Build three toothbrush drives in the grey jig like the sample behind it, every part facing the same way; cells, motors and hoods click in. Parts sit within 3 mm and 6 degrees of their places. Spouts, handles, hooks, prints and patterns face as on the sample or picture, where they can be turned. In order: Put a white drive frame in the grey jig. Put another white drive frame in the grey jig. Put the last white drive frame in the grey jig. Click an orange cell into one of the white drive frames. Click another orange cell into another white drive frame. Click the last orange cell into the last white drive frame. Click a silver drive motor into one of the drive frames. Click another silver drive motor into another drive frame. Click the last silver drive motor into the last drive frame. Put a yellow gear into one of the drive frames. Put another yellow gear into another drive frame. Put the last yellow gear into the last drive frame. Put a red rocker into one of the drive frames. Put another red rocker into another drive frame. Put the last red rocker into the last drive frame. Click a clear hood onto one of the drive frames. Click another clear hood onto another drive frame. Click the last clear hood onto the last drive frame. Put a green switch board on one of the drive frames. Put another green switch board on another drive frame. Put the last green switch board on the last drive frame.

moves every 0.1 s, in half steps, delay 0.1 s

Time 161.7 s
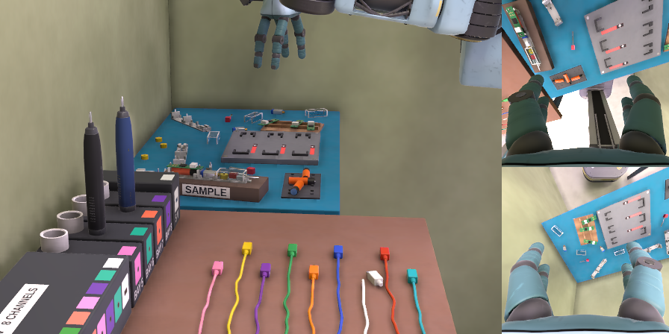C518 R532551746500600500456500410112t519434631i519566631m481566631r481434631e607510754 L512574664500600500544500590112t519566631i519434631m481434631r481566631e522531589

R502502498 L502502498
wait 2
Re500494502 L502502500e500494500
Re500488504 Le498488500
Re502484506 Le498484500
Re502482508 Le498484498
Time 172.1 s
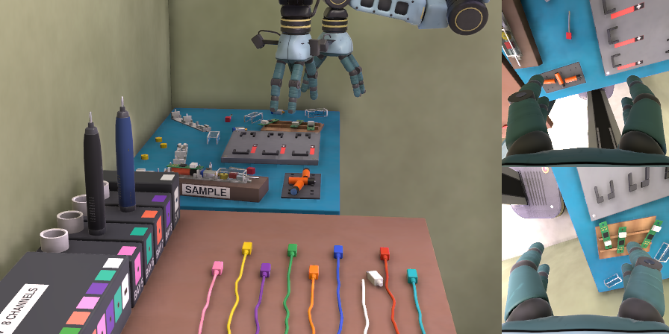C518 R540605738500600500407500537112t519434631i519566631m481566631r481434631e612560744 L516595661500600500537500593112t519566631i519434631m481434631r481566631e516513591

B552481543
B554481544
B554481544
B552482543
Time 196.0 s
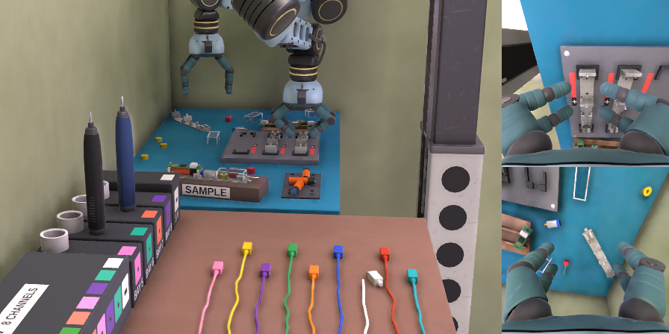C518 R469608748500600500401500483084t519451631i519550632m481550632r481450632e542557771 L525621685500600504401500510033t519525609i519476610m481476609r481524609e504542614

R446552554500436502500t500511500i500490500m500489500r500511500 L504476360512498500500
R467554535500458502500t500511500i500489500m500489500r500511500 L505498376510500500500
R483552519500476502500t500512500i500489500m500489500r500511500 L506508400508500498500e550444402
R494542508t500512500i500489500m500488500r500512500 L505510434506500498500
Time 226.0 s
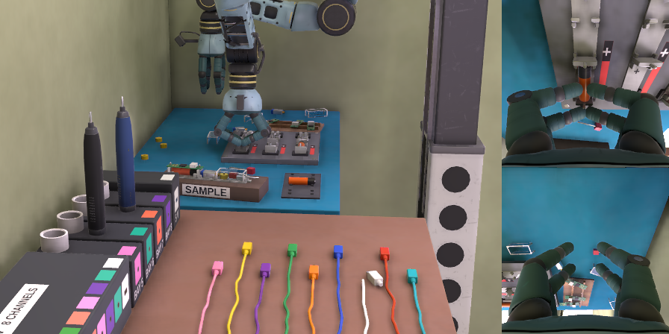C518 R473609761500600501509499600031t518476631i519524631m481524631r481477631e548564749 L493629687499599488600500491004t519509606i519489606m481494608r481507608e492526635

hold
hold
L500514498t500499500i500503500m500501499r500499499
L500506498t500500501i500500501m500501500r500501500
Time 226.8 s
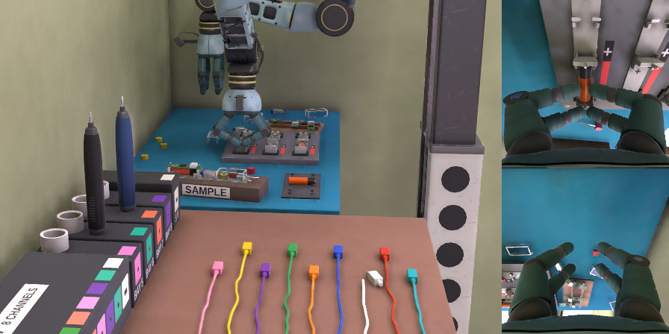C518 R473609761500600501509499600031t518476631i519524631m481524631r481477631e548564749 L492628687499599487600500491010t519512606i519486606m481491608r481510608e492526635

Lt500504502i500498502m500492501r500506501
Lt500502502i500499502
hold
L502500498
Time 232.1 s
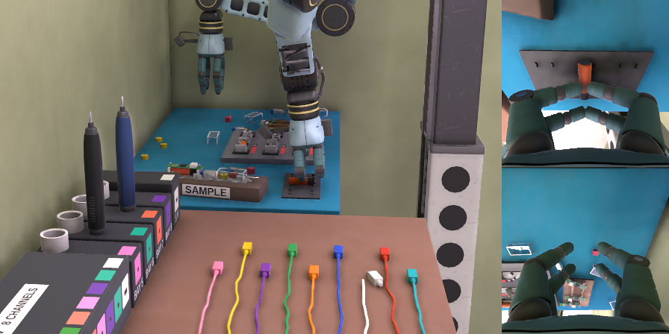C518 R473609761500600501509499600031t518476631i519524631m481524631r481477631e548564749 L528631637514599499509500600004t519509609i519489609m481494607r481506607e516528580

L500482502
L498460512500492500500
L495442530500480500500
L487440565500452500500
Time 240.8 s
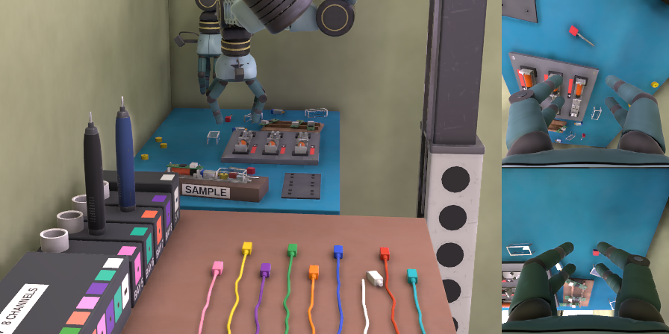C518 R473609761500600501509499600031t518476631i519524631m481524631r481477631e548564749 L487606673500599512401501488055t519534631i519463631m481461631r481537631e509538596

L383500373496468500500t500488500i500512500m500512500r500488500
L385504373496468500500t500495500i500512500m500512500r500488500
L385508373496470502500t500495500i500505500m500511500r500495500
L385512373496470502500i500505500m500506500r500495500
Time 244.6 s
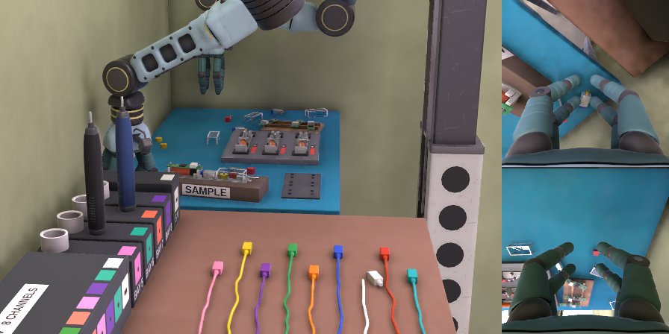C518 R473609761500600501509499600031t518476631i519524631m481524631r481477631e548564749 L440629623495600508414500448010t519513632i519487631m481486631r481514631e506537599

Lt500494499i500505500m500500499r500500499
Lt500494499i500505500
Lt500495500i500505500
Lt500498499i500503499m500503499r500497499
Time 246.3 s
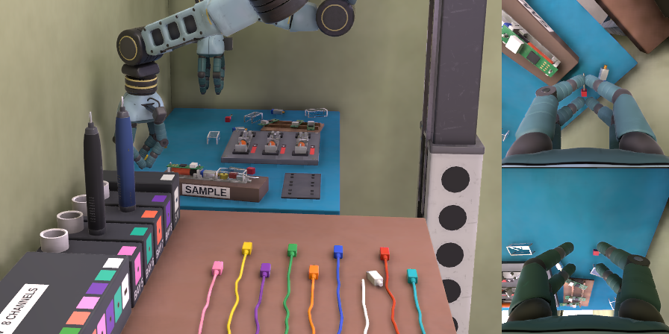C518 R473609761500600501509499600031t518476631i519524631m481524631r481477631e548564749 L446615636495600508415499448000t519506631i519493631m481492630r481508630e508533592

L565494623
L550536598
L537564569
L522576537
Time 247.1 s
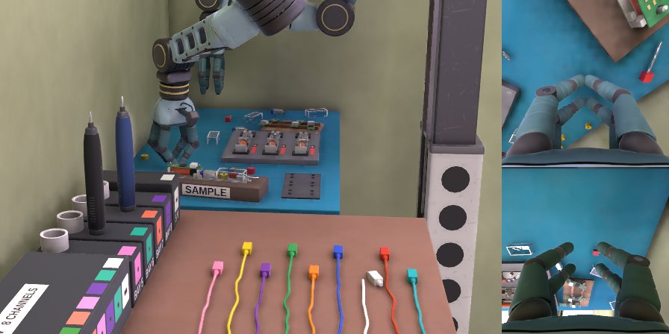C518 R473609761500600501509499600031t518476631i519524631m481524631r481477631e548564749 L458626659496600508415500448000t519506631i519493631m481493630r481508630e507540602

L502516500t500498499i500504498
L502512500
L502508500
hold
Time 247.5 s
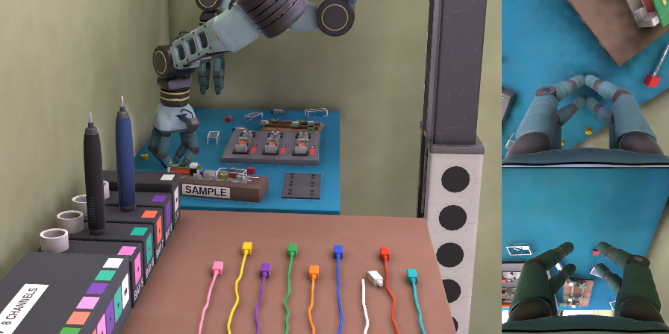C518 R473609761500600501509499600031t518476631i519524631m481524631r481477631e548564749 L458629659496600508414500448000t519506631i519493631m481493630r481508630e507541604

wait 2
Lt500499499i500503498m500499500r500501500
Lt500505500i500496500m500495501r500505501
Lt500512500i500489500m500490501r500510501
Lt500513500i500487500m500489501r500511501
hold
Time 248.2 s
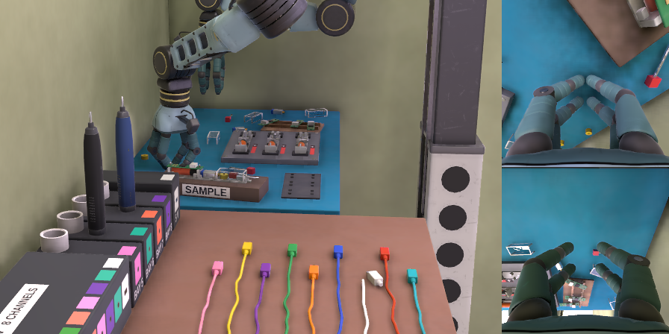C518 R473609761500600501509499600031t518476631i519524631m481524631r481477631e548564749 L458629659496600508414500448006t519511631i519489631m481488630r481512630e507541604

Li500495500
hold
hold
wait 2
L502492500
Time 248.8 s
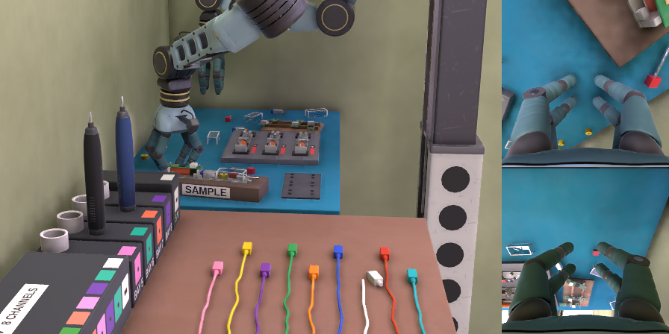C518 R473609761500600501509499600031t518476631i519524631m481524631r481477631e548564749 L458629659496600508415500448024t519520631i519480631m481480631r481520631e507541604

L502480498
L502450488
L501422472
L500408440498500498500
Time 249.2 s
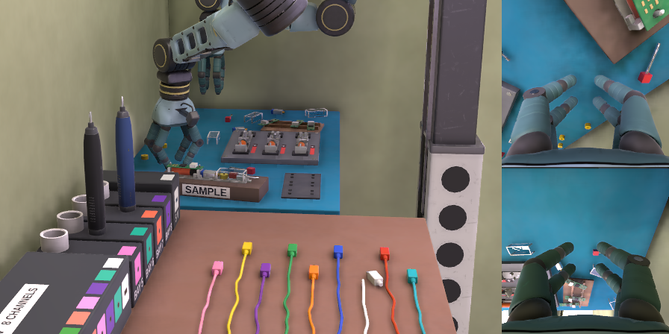C518 R473609761500600501509499600031t518476631i519524631m481524631r481477631e548564749 L458623658495600508415500448024t519520631i519480631m481480631r481520631e507540602

L492412408496498498500
L469438383496498496500
L445470372494496496500
L423504379
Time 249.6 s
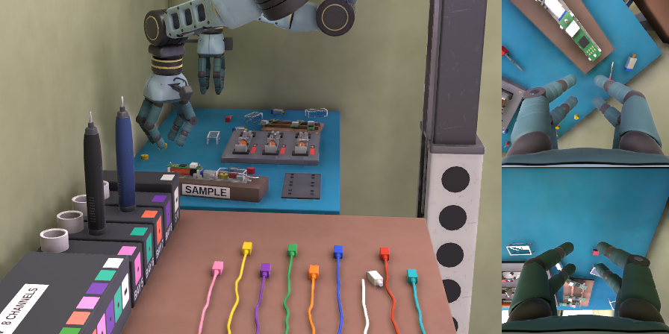C518 R473609761500600501509499600031t518476631i519524631m481524631r481477631e548564749 L455610642496600506415500447024t519520631i519480631m481480631r481520631e509532589

L420532397496498496500
L435554431
L460564460
L483556483
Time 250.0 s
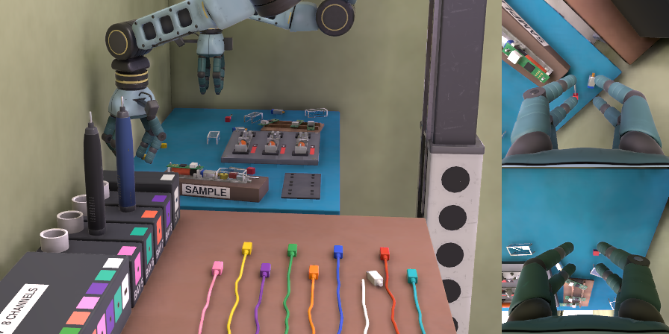C518 R473609761500600501509499600031t518476631i519524631m481524631r481477631e548564749 L441617625499600505416502446024t519520631i519480631m481480631r481520631e506532593

L496538494
L500520498498498502500
hold
hold
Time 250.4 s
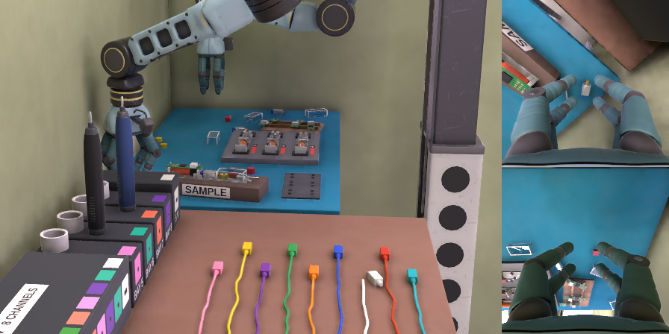C518 R473609761500600501509499600031t518476631i519524631m481524631r481477631e548564749 L441621624498600504416501446024t519520631i519480631m481480631r481520631e505534596

L502502502
hold
hold
hold
L502510500498502500500
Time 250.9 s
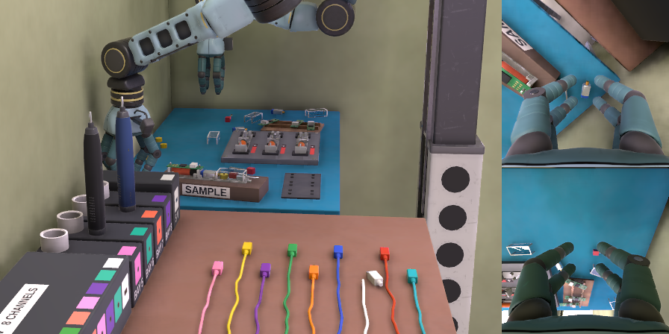C518 R473609761500600501509499600031t518476631i519524631m481524631r481477631e548564749 L441622624498600504416500445024t519520631i519480631m481480631r481520631e505534596

L502520498
L502532498
L502540498
L502536500
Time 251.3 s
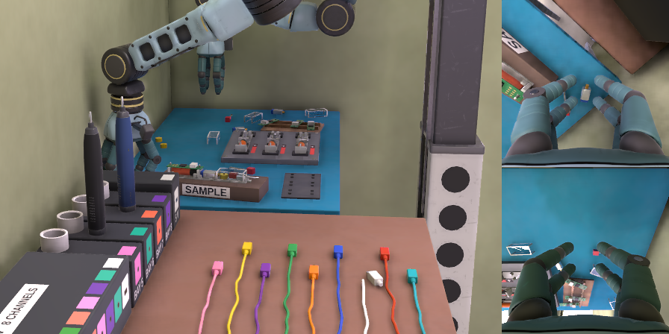C518 R473609761500600501509499600031t518476631i519524631m481524631r481477631e548564749 L440626624498600503416500446024t519520631i519480631m481480631r481520631e505535599

L502526500
hold
hold
hold
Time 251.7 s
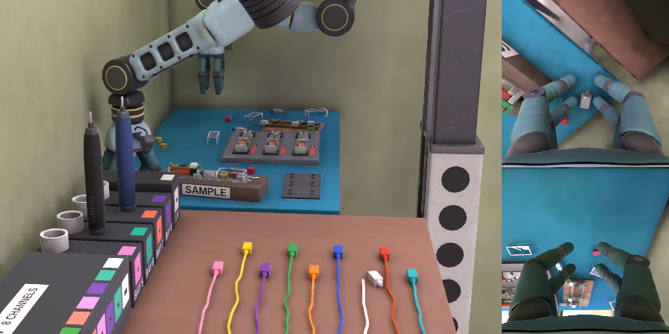C518 R473609761500600501509499600031t518476631i519524631m481524631r481477631e548564749 L441629623498600503416500446024t519520631i519480631m481480631r481520631e505537601

Lt500496500i500504500m500505500r500495500
hold
Lt500496500i500504500m500505500r500495500
Lt500496500i500504500m500505500r500495500
Lt500496500i500504500m500505500r500495500
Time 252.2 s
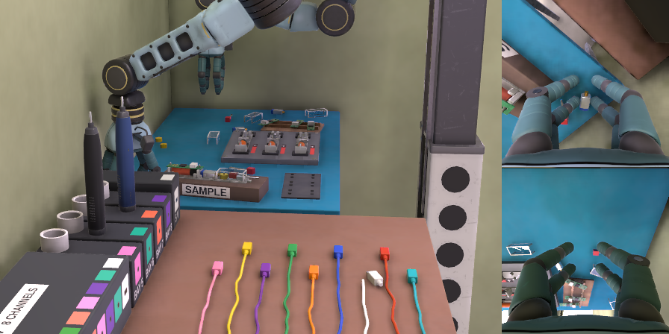C518 R473609761500600501509499600031t518476631i519524631m481524631r481477631e548564749 L441629623498600503416500446016t519516631i519484631m481485631r481515631e505537601

Lt500496500i500504500m500499500r500501500
Lt500496500i500504500m500499499r500501499
Lt500496500i500504500m500500499r500500499
Lt500496501i500504501
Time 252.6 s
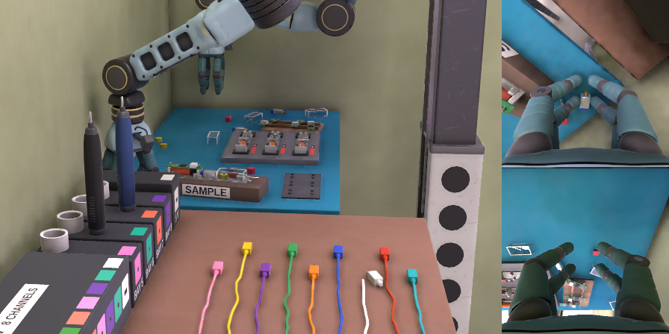C518 R473609761500600501509499600031t518476631i519524631m481524631r481477631e548564749 L441629623498600503416500446006t519511631i519488631m481485631r481516631e505537601

Lt500496500i500504500
Lt500495500i500505500
Lt500498499i500502499m500502499r500498499
Lt500496498i500506497m500507498r500493498
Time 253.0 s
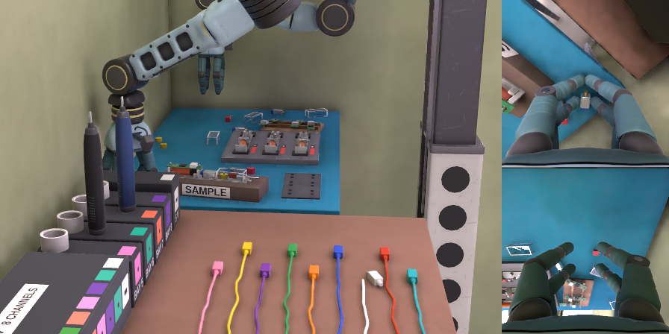C518 R473609761500600501509499600031t518476631i519524631m481524631r481477631e548564749 L441629623498600503416500446000t519506631i519492631m481485631r481515631e505537601

Lt500494497i500510495m500511496r500489496
Lt500494497i500510495m500511496r500489496
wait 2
L502492500
L502484500
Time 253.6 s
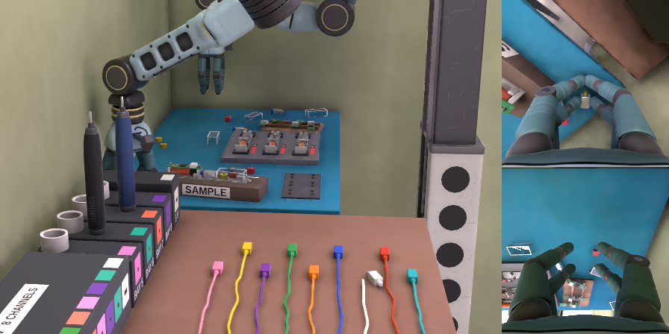C518 R473609761500600501509499600031t518476631i519524631m481524631r481477631e548564749 L441629623498600503416500446000t519505630i519494630m481487630r481513630e505537601

L502480500t500495498i500508496m500508497r500492497
L502482500t500498500i500503499m500499501r500501501
hold
Lt500499501i500502501m500499503r500501503
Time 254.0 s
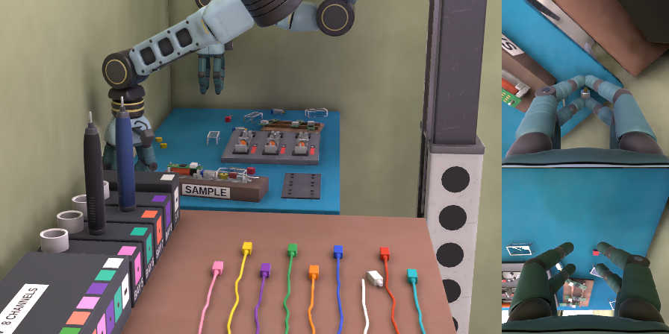C518 R473609761500600501509499600031t518476631i519524631m481524631r481477631e548564749 L441626623498600503416500446000t519506631i519494630m481493628r481507628e505535599

Lt500499500
Lm500502501r500498501
Lm500504500r500496500
Li500502499m500502500r500498500
Lt500502499i500499499m500498500r500502500
Lt500508500i500493499m500492500r500508500
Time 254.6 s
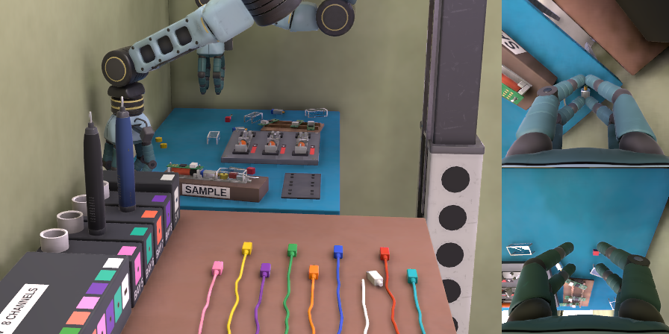C518 R473609761500600501509499600031t518476631i519524631m481524631r481477631e548564749 L441625624498600503416500446000t519507632i519493632m481493631r481507631e505535598

Lt500511500i500489500m500489500r500511500
Lt500510500i500490500
Lm500494500
hold
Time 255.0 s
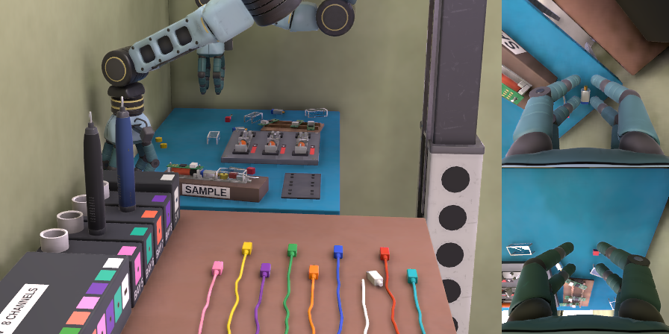C518 R473609761500600501509499600031t518476631i519524631m481524631r481477631e548564749 L441625624498600503416500446019t519518631i519483632m481483631r481517631e505535598

hold
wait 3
L500504502
L500510502
L500518504
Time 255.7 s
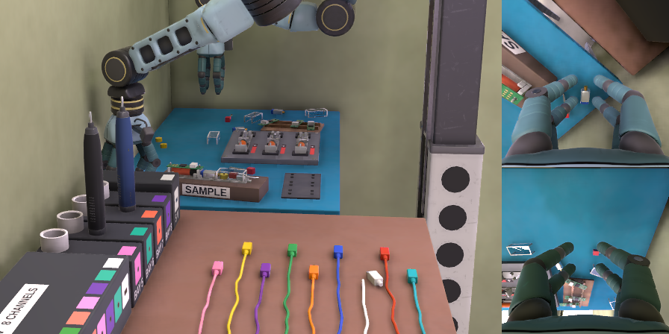C518 R473609761500600501509499600031t518476631i519524631m481524631r481477631e548564749 L440626624498600503416500446022t519519631i519481631m481481631r481519631e505535598

L500522504
L502518502
L502512500
hold
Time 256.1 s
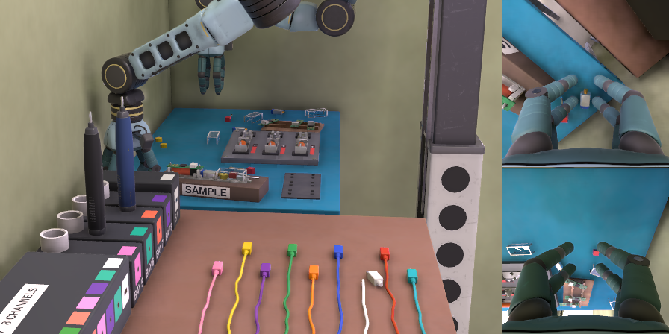C518 R473609761500600501509499600031t518476631i519524631m481524631r481477631e548564749 L440629624498600503416500446022t519519631i519481631m481481631r481519631e504536601

L502504500
hold
Li500499500
hold
Lt500495500i500505500m500506500r500494500
hold
Lt500494500m500506500r500494500
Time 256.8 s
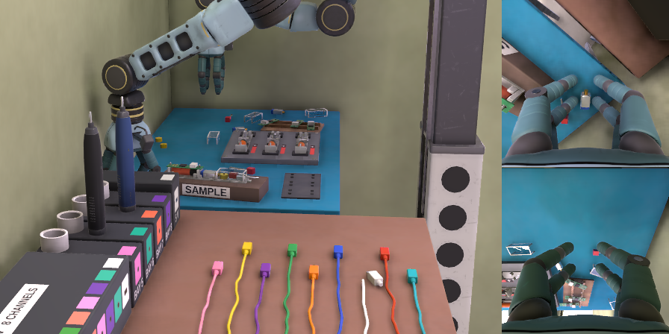C518 R473609761500600501509499600031t518476631i519524631m481524631r481477631e548564749 L440629624498600503416500446021t519519631i519482631m481482631r481518631e504537602

Lt500494500i500506500m500506500r500495500
Lt500495500i500506500m500501500r500499500
Lt500498499i500504498m500505498r500495498
Lt500498498i500506497m500509496r500491496
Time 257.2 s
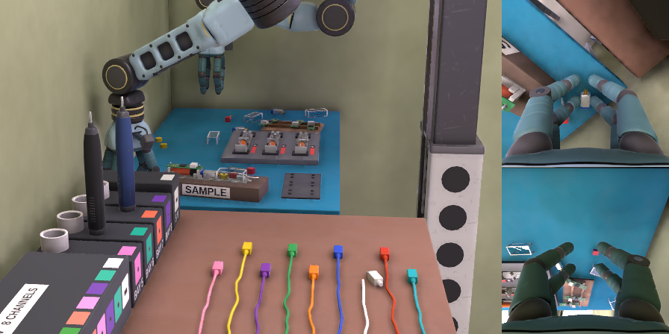C518 R473609761500600501509499600031t518476631i519524631m481524631r481477631e548564749 L440629624498600503416500446008t519511631i519487632m481485632r481514632e504537602

hold
Lm500508497
hold
hold
hold
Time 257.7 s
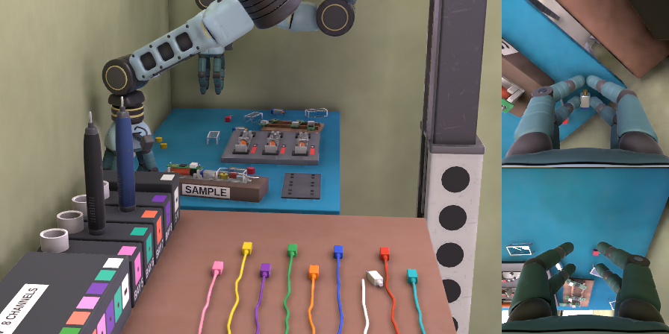C518 R473609761500600501509499600031t518476631i519524631m481524631r481477631e548564749 L440629624498600503416500446001t519509629i519492629m481486632r481513631e504537602

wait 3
L500502500500498500500
L502502496500490500500
L502502492500480500500
L503502488500464500500
L503502486500452500500
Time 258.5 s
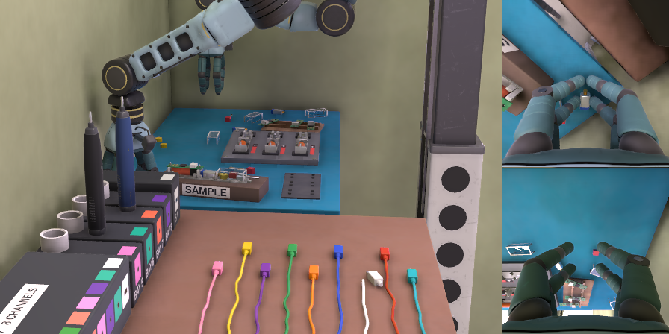C518 R473609761500600501509499600031t518476631i519524631m481524631r481477631e548564749 L440629623498600503420500440001t519509629i519492629m481486632r481513631e505537601

L503502486500442500500
L502502490500440500500
L502502496500438500500
L504502502500438500500
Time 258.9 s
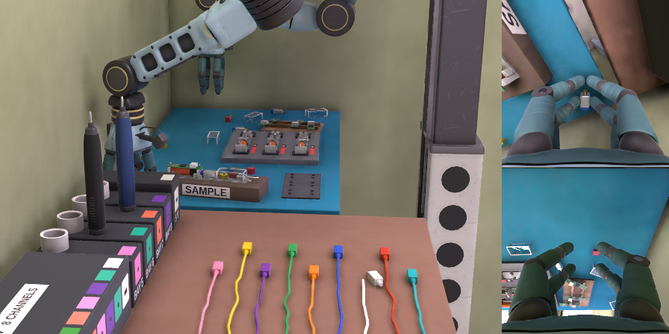C518 R473609761500600501509499600031t518476631i519524631m481524631r481477631e548564749 L440629621497600502449500414001t519509629i519492629m481486632r481513631e506537600

L508502506498436500500
L512502507498438500500
L514500507500444500500
L512500505500454500500
